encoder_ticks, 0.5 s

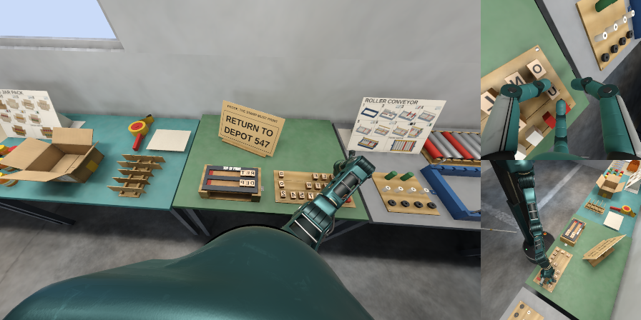R joints 34 41 63 18 -74 93, 585 -371 885, 11 -54 -84, -76 -59 27, 40, tips 0 -28 152, 24 14 152, -25 14 153. Torso joints 668. Base. Camera 101 20 1554, 57 16 -81, 27 -96 0
2437,2518,2760,2253,1211,3108,40,0,-28,152,24,14,152,-25,14,153,668,0,0,2048

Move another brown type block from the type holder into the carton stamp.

2444,2512,2728,2266,1242,3080,40,0,-28,152,24,14,152,-25,15,153,668,0,0,2048
